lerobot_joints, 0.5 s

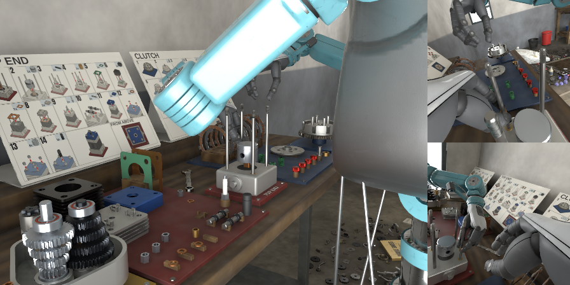R joints 52 12 -28 73 78 -82 -22, 515 -29 210, -32 39 -86, 52 84 19, 21, tips 15 29 125, 21 65 125, 4 65 125. L joints 43 30 -43 82 86 -69 -23, 460 92 106, -36 -30 -88, -54 84 -7, 0, tips 17 -36 125, 16 -58 126, 7 -44 67. Torso joints 368. Base. Camera -312 704 340, 80 -55 -23, -57 -82 -1
{"right_j1.pos": 51.7, "right_j2.pos": 12.5, "right_j3.pos": -27.7, "right_j4.pos": 73.1, "right_j5.pos": 77.6, "right_j6.pos": -81.9, "right_j7.pos": -21.7, "right_grip.pos": 22, "right_thumb_x.pos": 15.0, "right_thumb_y.pos": 28.7, "right_thumb_z.pos": 124.6, "right_index_x.pos": 20.8, "right_index_y.pos": 64.7, "right_index_z.pos": 125.0, "right_middle_x.pos": 4.2, "right_middle_y.pos": 64.6, "right_middle_z.pos": 125.0, "left_j1.pos": 43.1, "left_j2.pos": 29.7, "left_j3.pos": -43.0, "left_j4.pos": 81.9, "left_j5.pos": 86.5, "left_j6.pos": -68.9, "left_j7.pos": -23.2, "left_grip.pos": 0, "left_thumb_x.pos": 17.0, "left_thumb_y.pos": -36.2, "left_thumb_z.pos": 124.5, "left_index_x.pos": 15.9, "left_index_y.pos": -58.1, "left_index_z.pos": 125.6, "left_middle_x.pos": 6.6, "left_middle_y.pos": -43.8, "left_middle_z.pos": 67.4, "t1.pos": 367.7, "forward.pos": 0.0, "left.pos": 0.0, "turn_left.pos": 0.0}

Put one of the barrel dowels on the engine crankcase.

{"right_j1.pos": 51.7, "right_j2.pos": 12.5, "right_j3.pos": -27.7, "right_j4.pos": 73.1, "right_j5.pos": 77.6, "right_j6.pos": -82.0, "right_j7.pos": -21.7, "right_grip.pos": 22, "right_thumb_x.pos": 15.5, "right_thumb_y.pos": 29.3, "right_thumb_z.pos": 124.3, "right_index_x.pos": 20.8, "right_index_y.pos": 64.7, "right_index_z.pos": 124.9, "right_middle_x.pos": 4.2, "right_middle_y.pos": 64.8, "right_middle_z.pos": 125.1, "left_j1.pos": 41.3, "left_j2.pos": 27.9, "left_j3.pos": -44.0, "left_j4.pos": 76.5, "left_j5.pos": 86.5, "left_j6.pos": -66.2, "left_j7.pos": -28.8, "left_grip.pos": 0, "left_thumb_x.pos": 17.9, "left_thumb_y.pos": -42.3, "left_thumb_z.pos": 123.1, "left_index_x.pos": 16.9, "left_index_y.pos": -53.1, "left_index_z.pos": 124.6, "left_middle_x.pos": 6.6, "left_middle_y.pos": -43.7, "left_middle_z.pos": 67.7, "t1.pos": 367.4, "forward.pos": 0.0, "left.pos": -0.1, "turn_left.pos": 0.0}
